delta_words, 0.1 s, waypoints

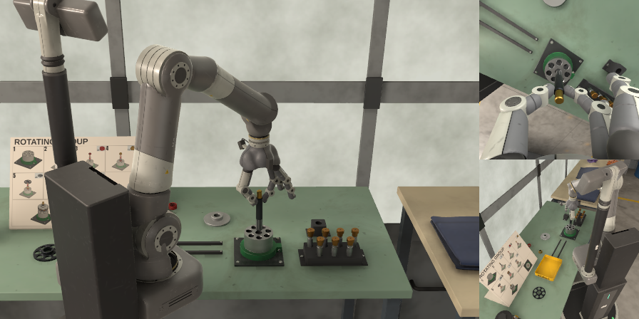R 64 891 1581, 3 100 1, 87 -3 49, 14, tips 0 -20 175, 30 95 176, 0 17 178, -30 95 176. Camera 1088, 0 44 90, 100 -1 0

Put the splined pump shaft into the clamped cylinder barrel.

R down 2 tipaway 0 close 14t500513495i500500500m500479491r500500500
